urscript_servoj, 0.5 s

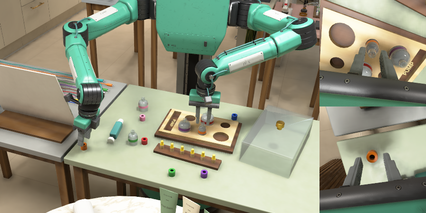R joints 86 30 -98 61 -97 87 -49, 747 -299 45, -3 -20 -98, -99 15 -1, 40. L joints 101 30 -111 98 97 -73 67, 594 122 91, 0 0 -100, 3 -100 0, 28. Torso joints 602. Base. Camera 1887 216 959, -83 -17 -53, -21 98 1
servoj([1.5082, 0.5175, -1.7108, 1.0673, -1.6995, 1.5221, -0.8484]) # right
rq_move(162) # right
servoj([1.7710, 0.5286, -1.9434, 1.7156, 1.6995, -1.2788, 1.1630]) # left
rq_move(190) # left
set_torso([0.602])
set_base([0.000, 0.000, 0.0000])

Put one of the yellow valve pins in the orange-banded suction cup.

servoj([1.5080, 0.5181, -1.7110, 1.0695, -1.7002, 1.5214, -0.8465]) # right
servoj([1.6836, 0.3457, -1.9037, 1.2577, 1.7598, -1.3223, 0.8980]) # left
set_base([0.000, 0.000, -0.0002])
